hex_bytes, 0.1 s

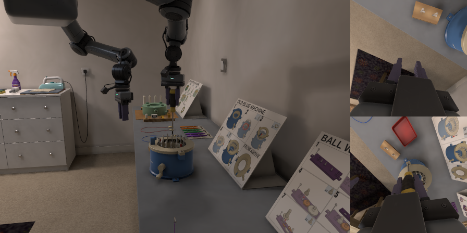R -9 201 1123, 0 100 0, 98 0 -20, 30. L -239 282 1181, 1 100 0, 48 -1 -88, 36. Base. Camera 473, 0 23 97, 100 -1 0

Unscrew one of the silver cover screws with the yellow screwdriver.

80480382F8028038D4FFF8008008008008008009ED800800800
